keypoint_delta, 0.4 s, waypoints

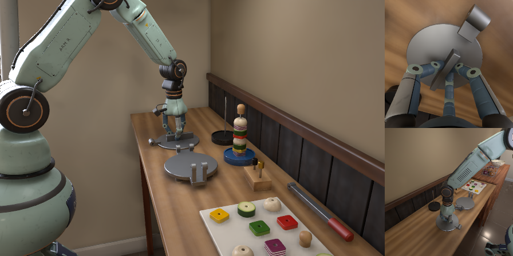R -71 427 1079, 0 100 0, -32 0 95, 7, tips 0 -19 146, 4 6 145, -7 6 144. Base. Camera 1311, -1 35 94, 100 2 0

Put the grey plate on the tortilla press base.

R500495500502500496499500504t500523487i479481481m518485486
